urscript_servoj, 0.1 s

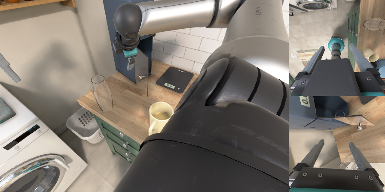R joints 16 100 -15 133 55 -79 -12, 374 -417 1135, 51 -44 -74, -65 36 -66, 80. L joints 117 7 -91 76 -65 98 -110, 398 -50 1233, 0 0 -100, 0 -100 0, 80. Torso joints 338. Camera 54 -68 1389, 38 -59 -71, -84 -55 0
servoj([0.2757, 1.7456, -0.2679, 2.3196, 0.9625, -1.3831, -0.2039]) # right
rq_move(0) # right
servoj([2.0345, 0.1303, -1.5952, 1.3179, -1.1317, 1.7175, -1.9262]) # left
rq_move(0) # left
set_torso([0.338])

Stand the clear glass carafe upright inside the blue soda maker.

servoj([0.2361, 1.7697, -0.3755, 2.3584, 0.7196, -1.2458, -0.2485]) # right
servoj([2.0347, 0.1309, -1.5950, 1.3190, -1.1317, 1.7172, -1.9257]) # left
